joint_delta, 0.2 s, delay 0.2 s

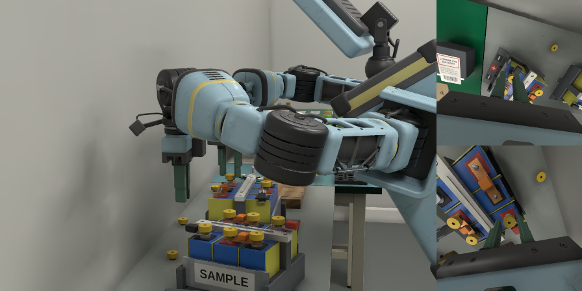R joints 131 17 -94 89 -81 89 -11, 524 -37 144, 0 0 -100, 99 -12 0, 32. L joints 138 73 -89 109 99 -103 48, 456 404 203, 0 0 -100, 18 -98 0, 16. Torso joints 331. Base. Camera -34 1432 511, 37 -91 -18, -93 -37 -2

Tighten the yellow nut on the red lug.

R487502519501488513001500 L501500501500501499500500 T499 B500500500
